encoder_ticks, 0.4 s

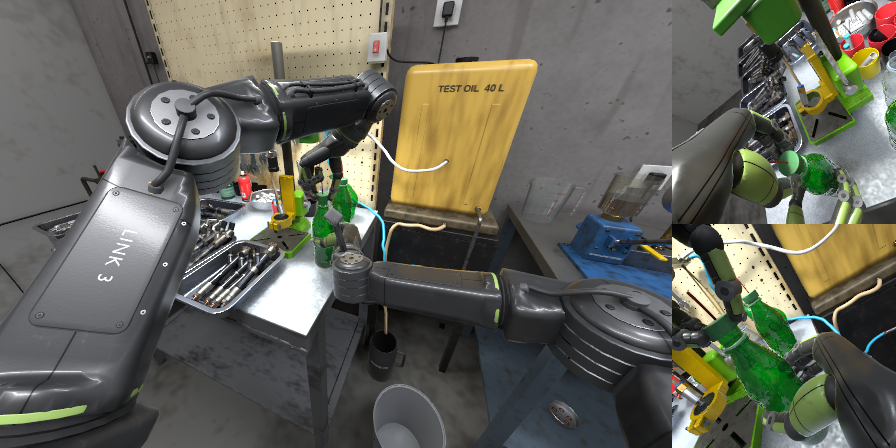R joints 96 -5 -99 85 -164 61 -12, 552 248 95, 40 86 -33, 92 -40 7, 48, tips 15 13 124, 21 77 125, 4 76 125, -12 72 121, -28 72 109. L joints 132 12 -130 53 105 -114 113, 549 251 204, -1 0 -100, 7 -100 0, 22, tips 16 -28 124, 24 -67 125, 5 -63 124, -10 -43 56, -22 -42 51. Torso joints 244. Camera 107 36 391, 81 33 -48, 38 -93 0
3137,1994,926,3020,186,2743,1906,48,15,13,124,21,77,125,4,76,125,-12,72,121,-28,72,109,3554,2188,574,2652,3241,746,3337,22,16,-28,124,24,-67,125,5,-63,124,-10,-43,56,-22,-42,51,244

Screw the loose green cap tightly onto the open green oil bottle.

3137,1993,925,3019,187,2742,1906,34,16,48,116,20,56,121,4,64,122,-12,68,120,-27,73,109,3548,2192,573,2668,3238,751,3350,7,16,-43,120,23,-58,123,5,-56,121,-11,-43,55,-21,-41,52,244
